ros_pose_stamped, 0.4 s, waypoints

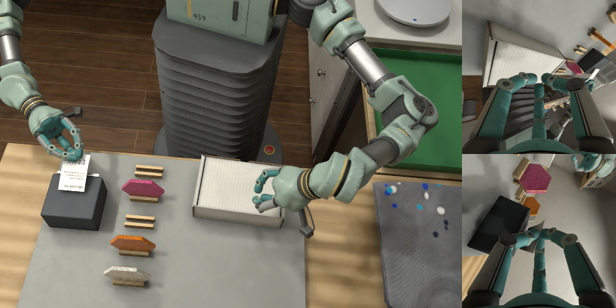R 525 -199 922, 46 88 -12, 17 4 98, 0, tips 0 -7 146, 6 4 146, -5 5 147. L 493 247 958, -7 -56 -83, 94 -31 13, 9, tips 0 13 146, 10 -6 146, -11 -6 146. Camera 948 272 1854, -51 -12 -85, -31 95 6
right_pose: {position: {x: 0.5254, y: -0.1992, z: 0.9218}, orientation: {x: 0.226, y: 0.712, z: 0.654, w: 0.117}}
right_gripper: {position: 0.0000}
right_thumb: {thumb_x: 0.0000, thumb_y: -0.0074, thumb_z: 0.1463}
right_index: {index_x: 0.0064, index_y: 0.0039, index_z: 0.1456}
right_middle: {middle_x: -0.0051, middle_y: 0.0045, middle_z: 0.1465}
left_pose: {position: {x: 0.4931, y: 0.2467, z: 0.9581}, orientation: {x: 0.784, y: 0.547, z: -0.196, w: 0.218}}
left_gripper: {position: 0.0095}
left_thumb: {thumb_x: 0.0000, thumb_y: 0.0133, thumb_z: 0.1461}
left_index: {index_x: 0.0105, index_y: -0.0060, index_z: 0.1462}
left_middle: {middle_x: -0.0112, middle_y: -0.0063, middle_z: 0.1464}

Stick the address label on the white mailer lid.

right_pose: {position: {x: 0.5108, y: -0.1625, z: 0.9575}, orientation: {x: 0.232, y: 0.716, z: 0.649, w: 0.112}}
right_gripper: {position: 0.0002}
right_thumb: {thumb_x: 0.0000, thumb_y: 0.0033, thumb_z: 0.1401}
right_index: {index_x: -0.0055, index_y: -0.0029, index_z: 0.1378}
right_middle: {middle_x: 0.0086, middle_y: -0.0047, middle_z: 0.1375}
left_pose: {position: {x: 0.4932, y: 0.2468, z: 0.9579}, orientation: {x: 0.784, y: 0.547, z: -0.196, w: 0.218}}
left_thumb: {thumb_x: 0.0000, thumb_y: 0.0134, thumb_z: 0.1461}
left_index: {index_x: 0.0108, index_y: -0.0061, index_z: 0.1463}
left_middle: {middle_x: -0.0115, middle_y: -0.0066, middle_z: 0.1465}
